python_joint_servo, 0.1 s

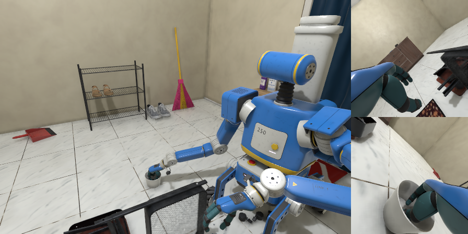R joints -5 18 24 77 0 -38 27, 441 -574 34, 9 -10 -99, 70 -70 14, 6, tips 15 32 124, 16 62 125, 7 44 71. L joints 63 71 -67 124 26 -51 74, 602 128 424, 40 -13 -91, -86 28 -42, 50, tips 15 -15 124, 22 -79 125, 4 -80 125. Torso joints 16. Base. Camera 956 411 983, -54 -74 -40, -81 59 0
right.servo_j([-0.085, 0.321, 0.411, 1.342, -0.006, -0.671, 0.475])
right.gripper.move(0.006)
right.move_thumb(0.015, 0.032, 0.124)
right.move_index(0.016, 0.062, 0.125)
right.move_middle(0.007, 0.044, 0.071)
left.servo_j([1.102, 1.234, -1.163, 2.164, 0.458, -0.882, 1.287])
left.gripper.move(0.050)
left.move_thumb(0.015, -0.015, 0.124)
left.move_index(0.022, -0.079, 0.125)
left.move_middle(0.004, -0.080, 0.125)
torso.move(0.016)
base.move(0.000, 0.000, 0.000)

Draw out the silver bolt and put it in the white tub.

right.servo_j([-0.094, 0.322, 0.412, 1.373, 0.000, -0.694, 0.473])
right.gripper.move(0.005)
right.move_index(0.015, 0.062, 0.125)
right.move_middle(0.006, 0.044, 0.072)
left.move_thumb(0.016, -0.015, 0.124)
